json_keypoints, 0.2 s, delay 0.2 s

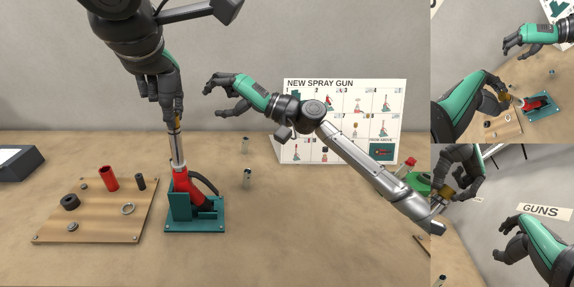R 647 3 1012, 42 76 -49, 25 43 87, 45, tips 15 17 124, 23 77 125, 6 77 125, -10 40 66, -22 39 59. L 508 80 1041, 0 1 -100, -100 -5 0, 17, tips 16 -31 124, 24 -62 125, 6 -62 125, -10 -40 59, -21 -40 54. Base. Head 0 22. Camera 202 0 1208, 81 0 -59, 0 -100 0
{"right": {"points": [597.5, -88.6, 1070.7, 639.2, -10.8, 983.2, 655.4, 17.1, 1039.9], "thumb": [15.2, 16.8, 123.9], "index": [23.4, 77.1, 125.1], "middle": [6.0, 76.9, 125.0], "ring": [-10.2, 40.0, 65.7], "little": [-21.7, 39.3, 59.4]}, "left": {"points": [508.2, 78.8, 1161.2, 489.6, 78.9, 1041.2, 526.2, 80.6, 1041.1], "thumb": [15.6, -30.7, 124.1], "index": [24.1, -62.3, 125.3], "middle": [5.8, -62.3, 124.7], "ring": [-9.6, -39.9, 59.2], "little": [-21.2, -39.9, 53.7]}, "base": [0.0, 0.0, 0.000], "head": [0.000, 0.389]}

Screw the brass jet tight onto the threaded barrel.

{"right": {"points": [597.6, -88.8, 1070.4, 639.3, -11.1, 982.7, 655.6, 16.9, 1039.7], "thumb": [15.3, 16.5, 124.0], "index": [23.8, 77.0, 125.2], "middle": [6.0, 77.3, 125.1], "ring": [-10.3, 40.0, 66.3], "little": [-20.7, 38.8, 59.6]}, "left": {"points": [509.1, 81.1, 1159.8, 502.4, 89.8, 1039.8, 517.9, 74.5, 1039.8], "thumb": [16.3, -48.7, 118.2], "index": [22.6, -54.2, 122.9], "middle": [5.8, -55.2, 121.8], "ring": [-9.7, -40.9, 57.1], "little": [-21.4, -41.5, 50.7]}, "base": [0.0, 0.1, 0.000]}
